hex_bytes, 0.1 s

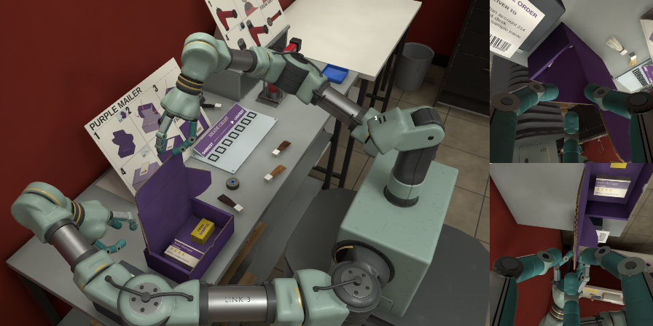R -189 715 788, -38 85 -36, 56 -9 -82, 27, tips 0 -21 147, 19 11 147, -19 11 147. L -284 830 620, 43 82 38, -70 4 71, 34, tips 0 25 147, 22 -13 146, -21 -12 147. Base. Camera 1849, 0 70 71, 100 0 0

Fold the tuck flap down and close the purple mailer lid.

8147FF821800800800E168008187FA7E27E67FB8197EF7FB7EF7FE80E800800800A0E800800800800800800800800800800800800
